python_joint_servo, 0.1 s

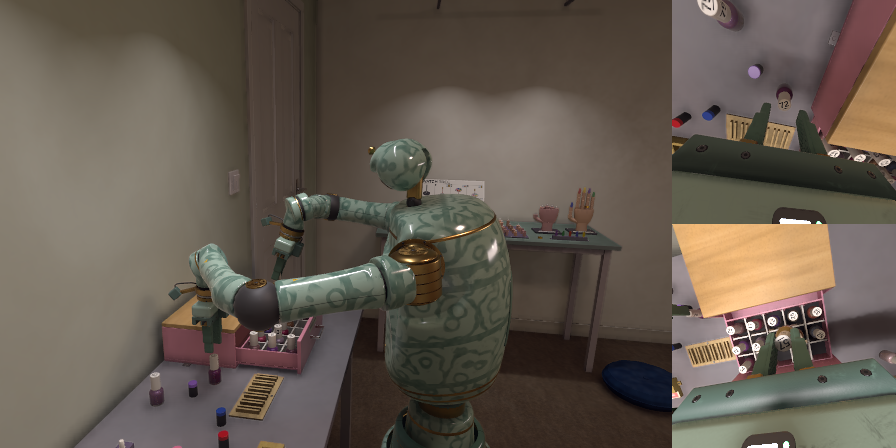R joints 102 27 -80 115 118 -121 -53, 484 -74 210, 32 1 -95, 1 -100 0, 20. L joints 95 31 -85 84 120 -110 -92, 572 171 110, 0 0 -100, 1 -100 0, 37. Torso joints 252. Base. Camera 97 1113 661, 17 -96 -23, -98 -18 1
right.servo_j([1.786, 0.473, -1.393, 2.016, 2.061, -2.117, -0.925])
right.gripper.move(0.020)
left.servo_j([1.654, 0.547, -1.491, 1.458, 2.090, -1.924, -1.599])
left.gripper.move(0.037)
torso.move(0.252)
base.move(0.000, 0.000, 0.000)

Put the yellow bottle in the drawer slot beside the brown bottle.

right.servo_j([1.830, 0.364, -1.456, 2.068, 2.076, -2.093, -0.765])
right.gripper.move(0.000)
left.servo_j([1.655, 0.545, -1.491, 1.453, 2.093, -1.926, -1.602])
